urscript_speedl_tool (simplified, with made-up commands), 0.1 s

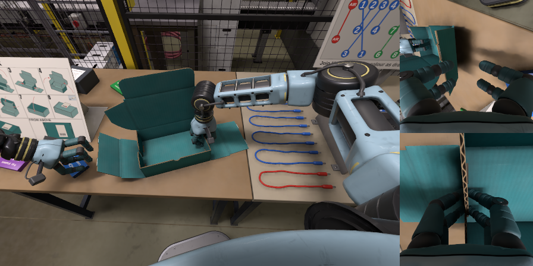R 12 550 365, -1 100 0, -96 0 -27, 0, tips 19 -6 130, 19 8 129, -19 6 130, -19 -8 130. L -339 483 247, 66 73 19, -70 68 -20, 36, tips 19 26 111, 19 -26 111, -19 -26 111, -19 26 111. Base. Camera 567, 0 81 59, 100 0 0

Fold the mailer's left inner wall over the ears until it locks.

right: speedl(in_tool([0.000, 0.000, 0.000, 0.00, 0.00, 0.00]), a=5)
right: rq_move(255)
right: set_thumb([0.000, 0.000, 0.000])
right: set_index([0.000, 0.000, 0.000])
right: set_middle([0.000, 0.000, 0.000])
right: set_ring([0.000, 0.000, 0.000])
left: speedl(in_tool([0.000, -0.011, 0.099, 0.00, 0.00, 0.00]), a=5)
left: rq_move(173)
left: set_thumb([0.000, 0.000, 0.000])
left: set_index([0.000, 0.000, 0.000])
left: set_middle([0.000, 0.000, 0.000])
left: set_ring([0.000, 0.000, 0.000])
set_base([0.000, 0.000, 0.00])
